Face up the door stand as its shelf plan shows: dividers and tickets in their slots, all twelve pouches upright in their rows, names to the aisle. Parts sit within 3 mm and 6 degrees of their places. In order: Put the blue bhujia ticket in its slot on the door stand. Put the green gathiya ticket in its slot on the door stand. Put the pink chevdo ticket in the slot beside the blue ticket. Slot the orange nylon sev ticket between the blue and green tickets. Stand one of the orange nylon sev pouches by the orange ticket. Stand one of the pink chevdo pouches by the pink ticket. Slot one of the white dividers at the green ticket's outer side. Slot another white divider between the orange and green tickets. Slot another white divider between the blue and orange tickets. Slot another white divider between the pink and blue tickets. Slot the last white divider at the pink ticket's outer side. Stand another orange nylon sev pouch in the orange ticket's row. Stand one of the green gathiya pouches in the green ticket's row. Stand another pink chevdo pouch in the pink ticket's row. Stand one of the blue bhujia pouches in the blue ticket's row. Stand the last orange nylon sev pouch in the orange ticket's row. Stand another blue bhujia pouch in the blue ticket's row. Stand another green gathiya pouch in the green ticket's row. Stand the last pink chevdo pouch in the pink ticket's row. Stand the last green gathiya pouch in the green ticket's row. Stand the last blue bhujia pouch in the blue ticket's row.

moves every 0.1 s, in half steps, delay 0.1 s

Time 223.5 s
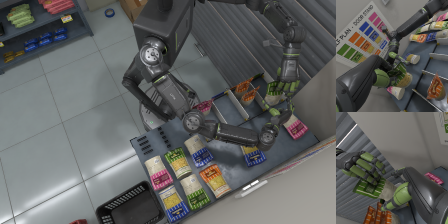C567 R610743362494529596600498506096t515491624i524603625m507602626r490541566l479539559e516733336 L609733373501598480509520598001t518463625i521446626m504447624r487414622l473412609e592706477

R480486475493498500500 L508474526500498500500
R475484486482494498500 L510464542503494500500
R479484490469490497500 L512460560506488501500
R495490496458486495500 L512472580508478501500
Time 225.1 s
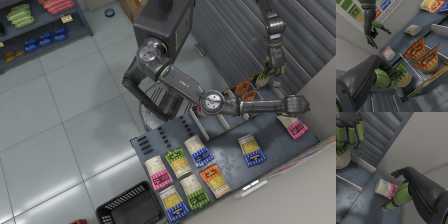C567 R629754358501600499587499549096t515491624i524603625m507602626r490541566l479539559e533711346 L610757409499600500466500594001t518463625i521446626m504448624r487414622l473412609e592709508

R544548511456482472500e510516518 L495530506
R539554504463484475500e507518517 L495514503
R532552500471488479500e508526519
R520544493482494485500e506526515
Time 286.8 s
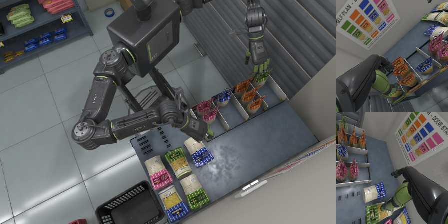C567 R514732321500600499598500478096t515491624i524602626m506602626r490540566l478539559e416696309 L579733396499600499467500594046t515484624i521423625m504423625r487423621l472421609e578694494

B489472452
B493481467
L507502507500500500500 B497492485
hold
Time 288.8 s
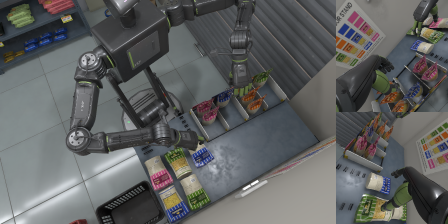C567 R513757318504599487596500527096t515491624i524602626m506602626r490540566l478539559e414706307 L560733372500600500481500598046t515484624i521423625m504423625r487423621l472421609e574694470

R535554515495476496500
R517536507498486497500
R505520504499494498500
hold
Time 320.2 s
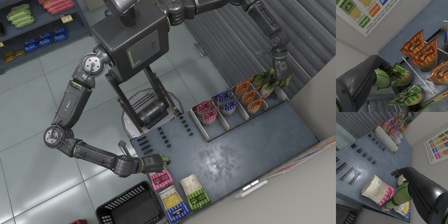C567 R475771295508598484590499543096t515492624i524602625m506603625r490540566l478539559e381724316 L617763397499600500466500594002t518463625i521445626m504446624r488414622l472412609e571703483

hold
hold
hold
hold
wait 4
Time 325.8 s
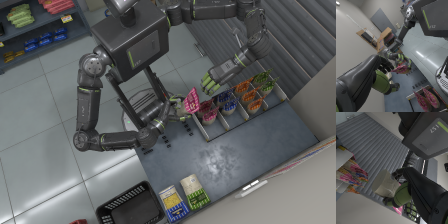C567 R510731351596510526474503596062t515509625i524585626m506585626r490541565l478539559e400745320 L529702360478597489589525537045t515483624i521423626m504423625r487423622l472420609e573687443

R504496509501494494500 L444494478499522506500
R501498504 L464502486500514503500
R500500503500500500500 L485504496
L496502501
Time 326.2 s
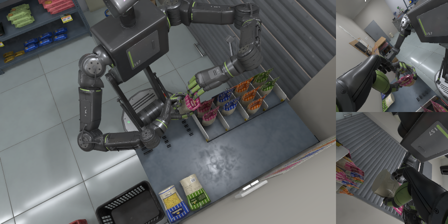C567 R511730353595506530470504595062t515509625i524585626m506585626r490541565l478539559e404747321 L518701355473596492593528524045t515483624i521423626m504423625r487423622l472420609e570686431

hold
hold
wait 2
L503510505495506503500t500509500i500492500m500492500r500492500l500492500
L506520508492512506500
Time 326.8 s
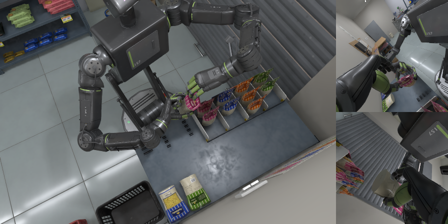C567 R511730353595506530470504595062t515509625i524585626m506585626r490541565l478539559e404747321 L518701355473596492593528524045t515483624i521423626m504423625r487423622l472420609e569687430

L502528506493510505500
L494534502495506503500
L483548497r500499500
L479558495e503522500
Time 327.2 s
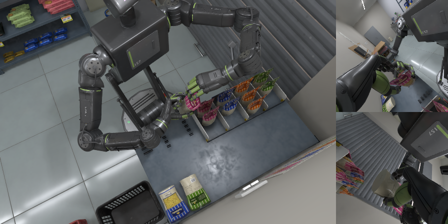C567 R511730353595507530470504595062t515509625i524585626m506585626r490541565l478539559e404747321 L519706356469594489593532516062t515492624i521415626m504415625r487415622l472412609e571692431

L479554495
L485538496
L492520499
L497506502
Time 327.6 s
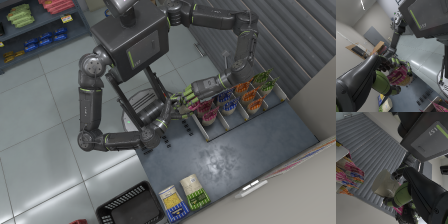C567 R511730353595507530470504595062t515509625i524585626m506585626r490541565l478539559e404747321 L515717354469594489593533516062t515492624i521415626m504415625r487414622l472412609e571697431

hold
hold
L498500501
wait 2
Lt502487500i500511499m500510500
Lt501481501i502507501m499506502
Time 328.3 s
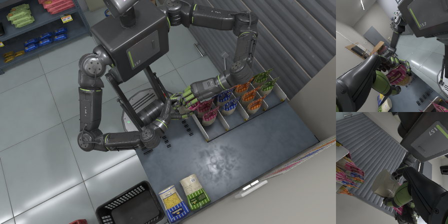C567 R511730353595507530470504595062t515509625i524585626m506585626r490541565l478539559e404747321 L515718354469594489593533516062t515492624i521415626m504415625r487414622l472412609e571697431

Lt501482501i502506501m498507502
Lt501483500i501506501m499507502
Lt502483499i500506501m500508501
Lt502488499i500506501m501509500
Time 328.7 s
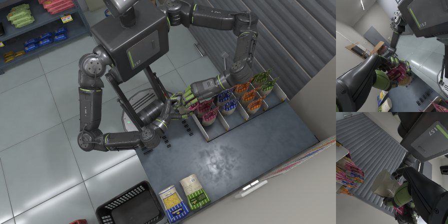C567 R511730353595507530470504595062t515509625i524585626m506585626r490541565l478539559e404747321 L515718354469594489593533516032t517471625i522424627m503425627r487414622l472412609e571697431

Li500508500m501510498
Li499510499m500511498
Li499510498m500511497
Li499510498m500510497
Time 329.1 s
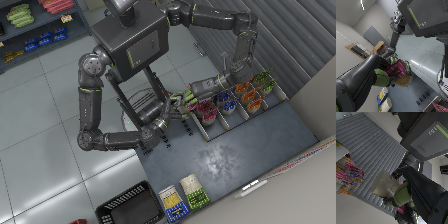C567 R511730353595507530470504595061t515509625i524585626m506585626r490541565l478539559e404747321 L515718354469594489593533516012t518462625i522433627m504436627r487414622l472412609e571697431

Li499510498m501509497
Li499509498
Li500507498
Lm500503499
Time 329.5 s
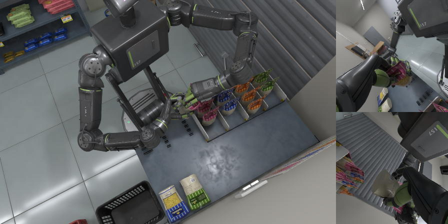C567 R511730353595507530470504595061t515509625i524585626m506585626r490541565l478539559e404747321 L514718354469594489593533516004t518463625i521443626m504445624r487414622l472412609e571697431

hold
Rt499500500i500501500m501500500
Rt500494501i500506501m500506500
Rt500486500i500513500m500514500r500500501
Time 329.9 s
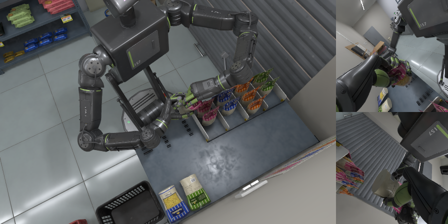C567 R511730353595507530470504595062t515509625i524585626m506585626r490541565l478539559e404747321 L514718354469594489593533516002t518463625i521445625m504446624r487414622l472412609e571697431

Rt500485500i500514500m500516500
Rt500490499i500510499
Rl500500501
R493498500
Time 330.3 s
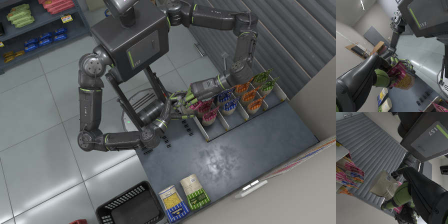C567 R511730353595507530470504595094t515493624i524602626m506601626r490541566l478539559e404747321 L515718354469594489593533516002t518463625i521445625m504447624r487414622l472412609e571697431

R482494495
R468490493
R459486490e461484496
R456486489e460484499 L498492501500498500500
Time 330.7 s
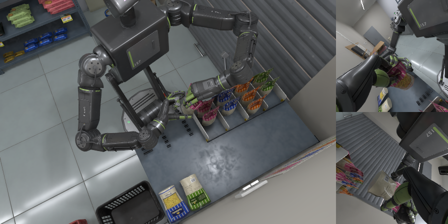C567 R508729352595507530470504595095t515492624i524600626m506602626r490541566l478539560e401747321 L515718354469594489593533516002t519462625i521445625m504447624r487414622l472412609e571697431

R464488491e471494503 L501474502502494499500
R476494490500502503500e483502507 L507460500500486497500
R491502484497508507500e491502504 L515454497501474494500
R502510474498516514500 L523456494503462493500
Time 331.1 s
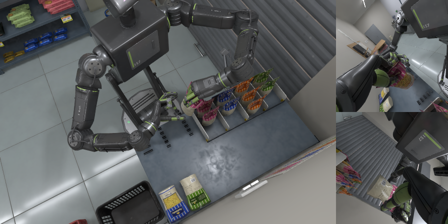C567 R500726349595507529471504596095t515492624i524600626m506602626r490541566l478539560e394745321 L515713354470595488592532521002t519463625i521445625m504447624r487414622l472412609e571694432

R509518460496526522500 L530462491504452492500
R512524450496532529500 L533472492507446493500e501456540
R514530439497538534500 L535482490507442493500e498450543
R516532433499542537500 L535490488507440493500e496456537
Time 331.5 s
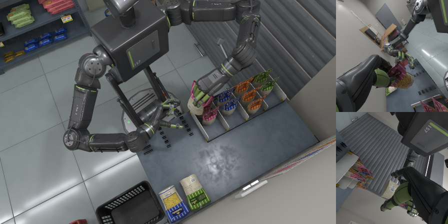C567 R502730340597523512487503599095t515492624i524600626m506602626r490541566l478539560e391741319 L522706352481597483582525552001t519463625i521445625m504447624r487414622l472412609e572686439

R517532430503544539500 L535498488510440493500e493458529
R518534431506544540500 L535506488510440493500e489458522
R518536429507544539500 L537514486509440496500e487458516
R521536429512544538500 L535522488510440498500
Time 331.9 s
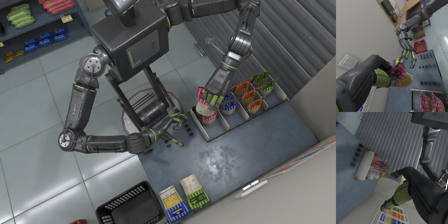C567 R506739323585550483518502598095t515492624i524600626m506602626r490541566l478539560e391732315 L530705348494599485552516584001t519463625i521445625m504447624r487414622l472412609e570676446

R521536429516544537500 L535530488510440498500
R521538429518544536500 L537544486512440499500
R522538426518544533500 L537562486511440502500
R522538426522542531500 L535580488510444500500e487486470
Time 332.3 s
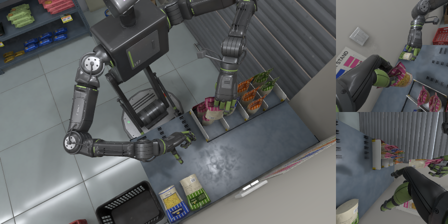C567 R510748306559574466549501587095t515492624i524600626m506602626r490541566l478539560e401728311 L539713345500600492509508599001t519463625i521445625m504447624r487414622l472412609e567669445

R522540426525542529500 L531600488508450501500e491500462
R522544424527544528500 L523614491507458503500e497516458
R522546424530542525500 L515612497504474502500e505532462
R520544427529540521500 L508600501503486500500e508536470
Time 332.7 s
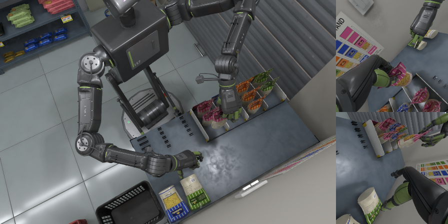C567 R514758290529590468574500567095t515492624i524600626m506602626r490541566l478539560e414726310 L546734343500600499472500596001t519463625i521445625m504447624r487414622l472412609e566669438

R516540443523534516500 L501584504e508536477
R510536459517524510500 L497570507e508532487
R506528474512514506500 L494562509
R502522486507508503500 L494556509
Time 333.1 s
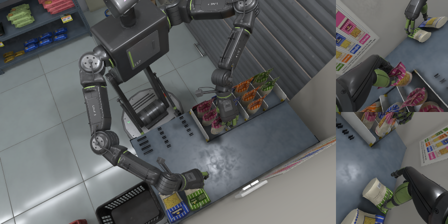C567 R517767277510598481588500547095t515492624i524600626m506602626r490541566l478539560e429724311 L547753343499600501466499594001t519463625i521445625m504447624r487414622l472412609e567677433

L496546508
R500504500500502500500 L497532507
L498514504
hold
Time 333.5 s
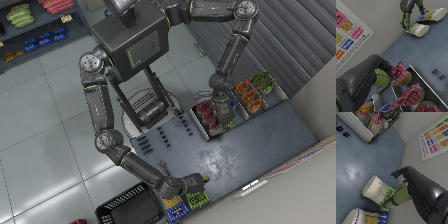C567 R517770275508598484590500543095t515492624i524600626m506602626r490541566l478539560e432724312 L546763345499600501467499594001t519463625i521445625m504447624r487414622l472412609e569683432

hold
hold
hold
hold
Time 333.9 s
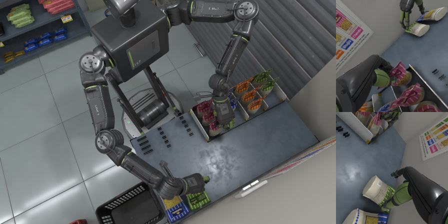C567 R517770275508598484590500543095t515492624i524600626m506602626r490541566l478539560e432724312 L546763345499600501467499594001t519463625i521445625m504447624r487414622l472412609e569683431

R497512500500498500500 L498502504500504500500
R497528500 L496506508500508500500
R499542498500496500500 L497508509500510500500
R499546498 L497506509500512500500
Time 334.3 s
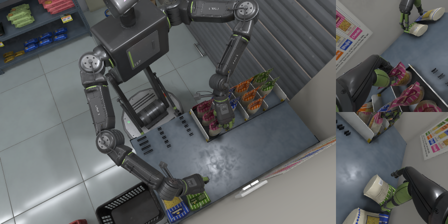C567 R517773274508598484590500544095t515492624i524600626m506602626r490541566l478539560e433726313 L546764345499600501469499595001t519463625i521445625m504447624r487414622l472412609e569683432

R499548498 L497506509500512500500
R498548501 L496508508500510500500
R498540501 L496510505500508500500
R500528503 L500512503e499504496
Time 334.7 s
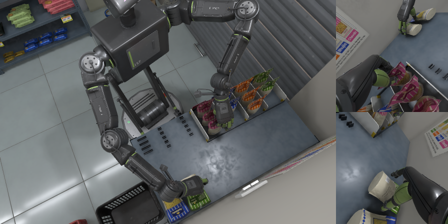C567 R517784274508598484589500545095t515492624i524600626m506602626r490541566l478539560e436729315 L546766347499600501477499597001t519463625i521445625m504447624r487414622l472412609e570684434

R500514503 L500510503e499502496
R498504501 Le500498500
hold
L498498501
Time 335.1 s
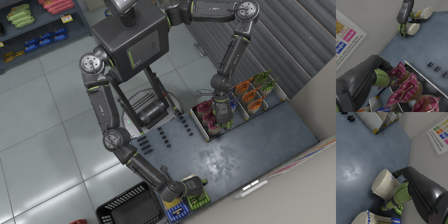C567 R517788274508598484589500545095t515492624i524600626m506602626r490541566l478539560e437731316 L546768347499600501479499598001t519463625i521445625m504447624r487414622l472412609e570685433

hold
hold
hold
Rt500512500i500492499m500489499 Lt496513499i499486501m500485502r500513500l500516501
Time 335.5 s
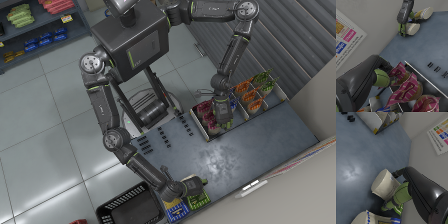C567 R517788274508598484589500545095t515492624i524600626m506602626r490541566l478539560e437731316 L546767347499600501479499598001t519463625i521445625m504447624r487414622l472412609e570685433

Lt495525498i499476500m500476501r500508500l500508500
Rt500510500i500493499m500489500 Lt496524498i499476499m500482500
Rt500503499i500498499 Lt499511500i500489500m500489500
Rt500504500i500495500m500495500 Lt501501500i500499500
